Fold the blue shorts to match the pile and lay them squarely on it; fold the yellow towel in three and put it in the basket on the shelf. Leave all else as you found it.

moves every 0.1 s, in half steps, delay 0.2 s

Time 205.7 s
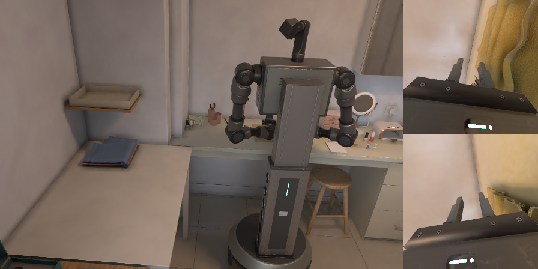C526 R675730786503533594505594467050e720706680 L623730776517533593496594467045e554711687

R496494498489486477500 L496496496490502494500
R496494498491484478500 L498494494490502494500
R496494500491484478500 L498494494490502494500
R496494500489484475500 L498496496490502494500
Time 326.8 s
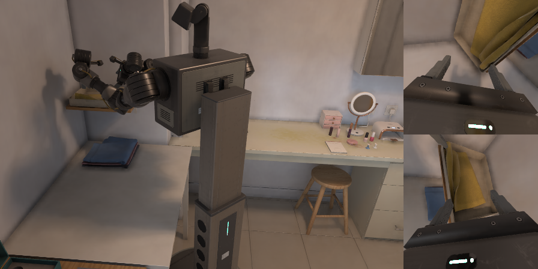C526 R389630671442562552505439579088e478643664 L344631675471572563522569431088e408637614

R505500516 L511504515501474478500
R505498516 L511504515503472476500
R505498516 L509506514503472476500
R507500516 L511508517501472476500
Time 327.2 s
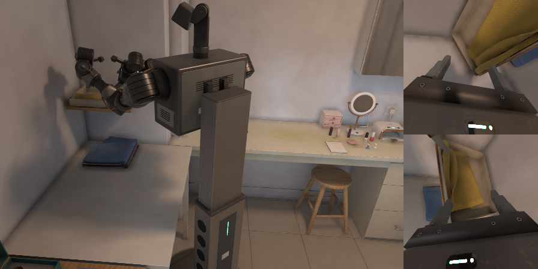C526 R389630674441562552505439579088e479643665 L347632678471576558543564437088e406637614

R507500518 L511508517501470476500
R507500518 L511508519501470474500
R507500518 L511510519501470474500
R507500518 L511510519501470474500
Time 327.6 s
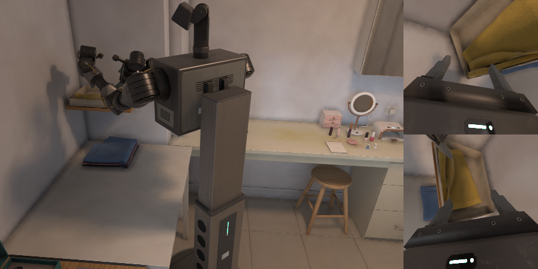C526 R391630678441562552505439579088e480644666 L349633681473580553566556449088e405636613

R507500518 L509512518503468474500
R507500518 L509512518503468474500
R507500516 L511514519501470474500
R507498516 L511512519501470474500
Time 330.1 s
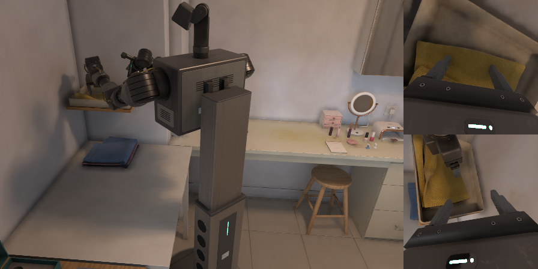C526 R397631693442562552505439579088e485648669 L356658698493590543599500517088e404632615

L502510498
L502512498
L500510498
L500508498
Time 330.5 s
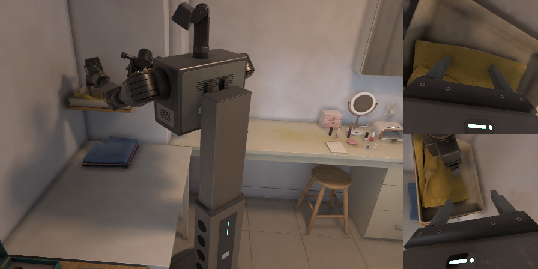C526 R397630693442562552505438579088e485648669 L356659698493590544599500517088e404633615

L500504500
L500506502
L500504502
L500504502
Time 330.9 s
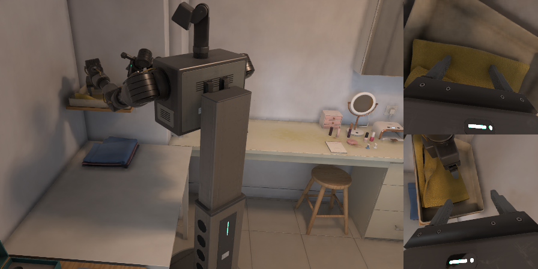C526 R397630693442562552505438579088e485648669 L356661698493590543599500517088e404633614

L500504502
L500504502
L502502504
L502502508500502500500
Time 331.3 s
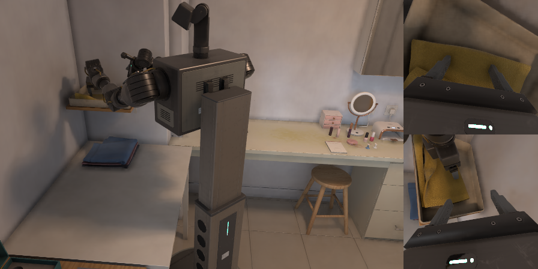C526 R397631693442562552505439579088e485648669 L356662698493590543599500517088e404633614

L502504510502504500500
L501504512502506500500
L503500514504506500500
L505498516504506500500
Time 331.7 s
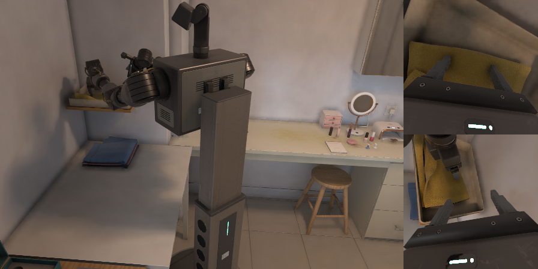C526 R397630693442562552505438579088e485648669 L356662700494589544599500514089e403632615

L505500514504506500500
L505498514504506502500
L503498512504506500500
L503498510502504500500
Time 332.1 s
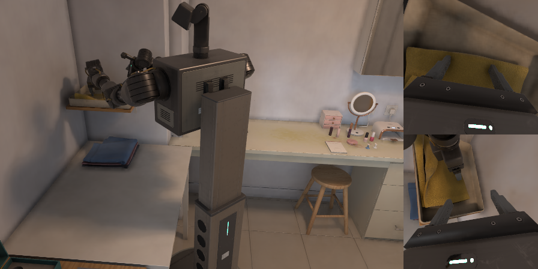C526 R397631693442562552505438579088e485648669 L357662703495588547599500510088e403630616

L502500508502504500500
L502500504
hold
hold
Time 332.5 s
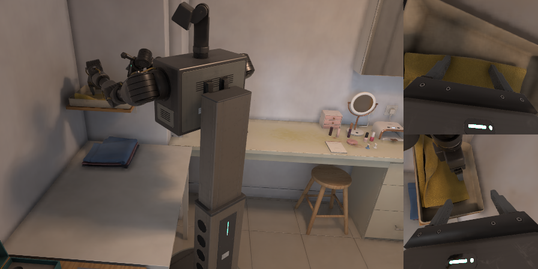C526 R397631693442562552505438579088e485648669 L357662705497588548600500507088e403628616

hold
L500502498
L500502494
L500504492500498500500
L500506492500496500500
L500508494500494500500
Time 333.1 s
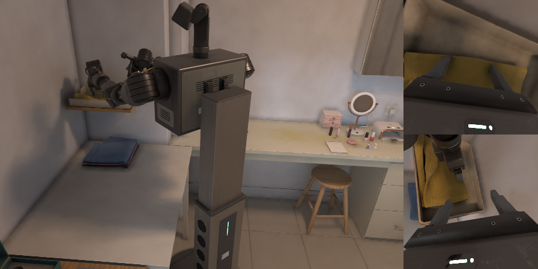C526 R397631693442562552505439579088e485648669 L357662704496588548600500508088e403630616

L500508496498494500500
L500508498498496500500
hold
hold
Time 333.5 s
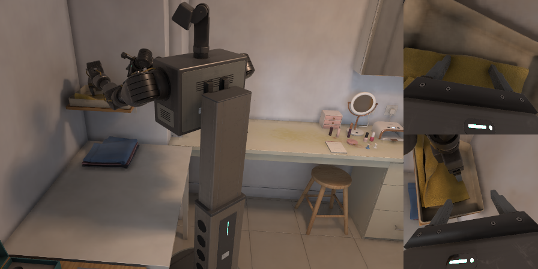C526 R397630693442562552505439579088e485648669 L357663703494588548599500511088e404631615

R500500500 L500506500
hold
hold
L500508500
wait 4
L502506504
L502506508500502500500
L503506510500504500500
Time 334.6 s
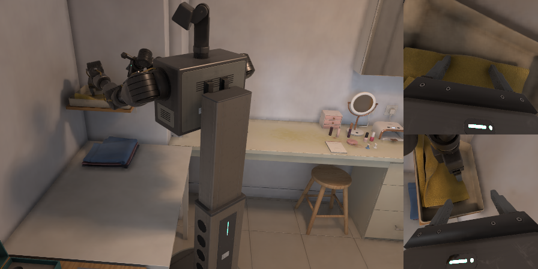C526 R397630693441562552505438579088e485648669 L357663703494588548599500511088e404631615

L503506512502504498500
L505504514502504498500
L505502514502506500500
L505502514
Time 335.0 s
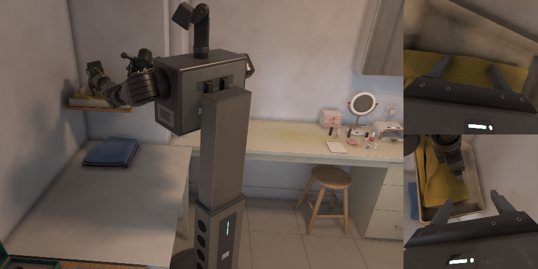C526 R397630692441562552505438579088e485648669 L358663705496587549600500509088e403629616

L503500512500504500500
L503500510500504500500
L504502508
L502502506502502500500
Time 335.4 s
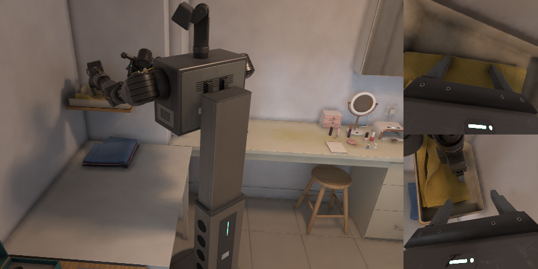C526 R397630693442562552505438579088e485648669 L358663707497587549600500506088e403627617

hold
hold
hold
hold
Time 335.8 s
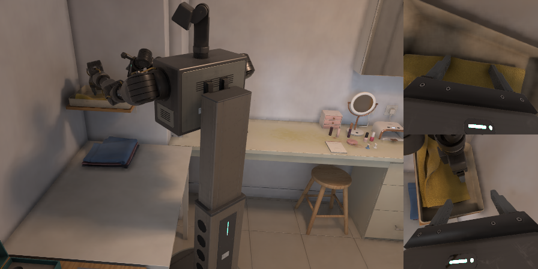C526 R397630693442562552505438579088e485648669 L359663708498587550600500504088e403626617

L500504502
L500506502
L500508504
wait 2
L500508504
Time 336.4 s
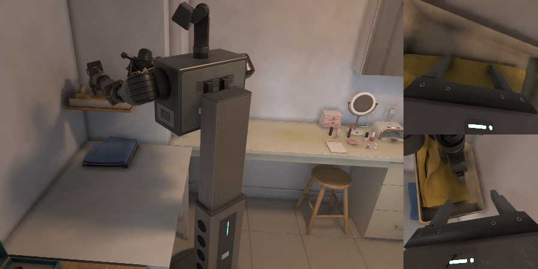C526 R397630692441562552505438579088e485648669 L359663708498587550600500504088e402626617

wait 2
L500508504
hold
L500510504
L502510506
L502508510500502502500
L503508512502502502500
L503508512502504500500
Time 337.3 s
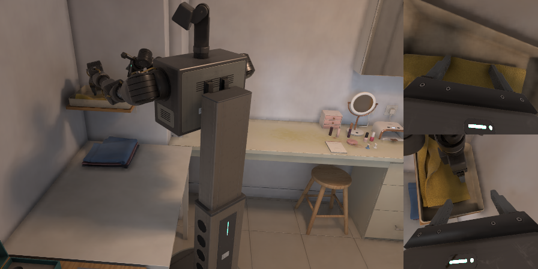C526 R397630692441562552505438579088e485648669 L359664708498587550600500504088e402625617

L505508512502504500500
L503506514502504500500
L505504514
L503506512502502502500
